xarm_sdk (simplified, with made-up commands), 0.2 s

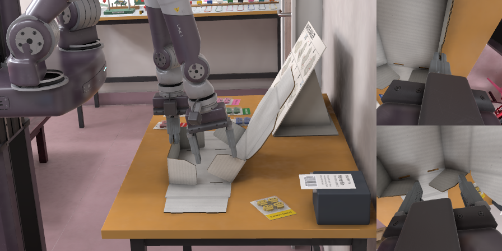R 453 -126 82, 18 3 -98, 98 1 18, 79. L 333 21 72, 0 0 -100, -100 0 0, 3. Base. Camera 550 -1542 652, -11 94 -33, 99 9 -5
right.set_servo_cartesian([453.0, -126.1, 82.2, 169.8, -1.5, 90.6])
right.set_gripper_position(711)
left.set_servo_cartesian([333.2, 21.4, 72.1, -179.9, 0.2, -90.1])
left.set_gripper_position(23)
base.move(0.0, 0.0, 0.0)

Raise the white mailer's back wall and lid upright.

right.set_servo_cartesian([432.7, -125.3, 83.9, 181.3, 0.2, 90.5])
right.set_gripper_position(646)
left.set_servo_cartesian([332.7, 22.0, 64.8, -180.2, 0.2, -89.8])
left.set_gripper_position(3)
base.move(-0.1, 0.1, 0.0)
